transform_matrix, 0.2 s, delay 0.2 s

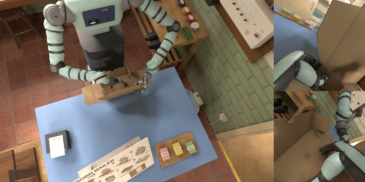R 418 -2 873, 11 1 -99, 9 100 2, 81, tips 13 -8 103, 18 89 104, 3 90 105. L 490 91 903, -1 -95 -31, -96 -8 26, 13, tips 13 -27 102, 18 -52 105, 4 -53 105. Base. Camera 869 -131 2031, -30 19 -93, 35 93 8
right matrix: -0.989 0.090 0.113 0.418 0.091 0.996 0.005 -0.002 -0.113 0.015 -0.994 0.873; gripper: 0.081; thumb: 0.013 -0.008 0.103; index: 0.018 0.089 0.104; middle: 0.003 0.090 0.105
left matrix: 0.269 -0.963 -0.006 0.490 -0.302 -0.078 -0.950 0.091 0.915 0.258 -0.312 0.903; gripper: 0.013; thumb: 0.013 -0.027 0.102; index: 0.018 -0.052 0.105; middle: 0.004 -0.053 0.105
base: 0.000 0.000 0.000

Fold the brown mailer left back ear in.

right matrix: -0.990 0.092 0.107 0.419 0.090 0.996 -0.018 -0.004 -0.108 -0.008 -0.994 0.864; thumb: 0.014 -0.006 0.103; middle: 0.004 0.086 0.107
left matrix: 0.101 -0.995 -0.011 0.479 -0.288 -0.018 -0.957 0.143 0.952 0.100 -0.288 0.910; gripper: 0.029; thumb: 0.013 -0.018 0.104; index: 0.017 -0.062 0.104; middle: 0.004 -0.062 0.104
